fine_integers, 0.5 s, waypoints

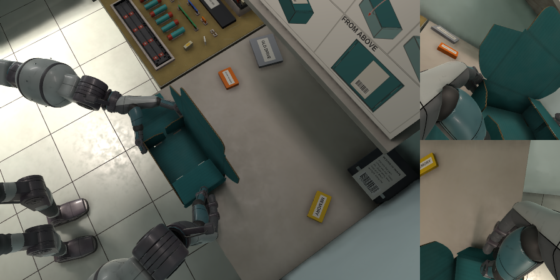R 740 -242 82, 35 79 -50, 15 -57 -81, 13, tips 21 41 154, 30 74 155, 6 75 155. L 687 -20 44, 23 -90 -36, -97 -24 -1, 119, tips 22 17 149, 30 -142 145, 6 -138 150. Base. Camera 753 -398 934, 6 33 -94, 94 -34 -6
74004,-24246,8227,-21278,434,-4755,1314,2115,4108,15364,3000,7434,15466,591,7489,15464,68742,-2046,4371,16830,-13241,11612,11900,2199,1704,14901,2966,-14197,14482,590,-13835,15049,0,0,0

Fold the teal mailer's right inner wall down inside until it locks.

73786,-23414,8176,-21521,276,-4772,1324,2135,4074,15331,2998,7456,15472,591,7459,15511,68761,-2068,4324,16840,-13253,11638,11900,2101,1398,15004,2980,-14040,14549,592,-13473,15127,7,-12,-2
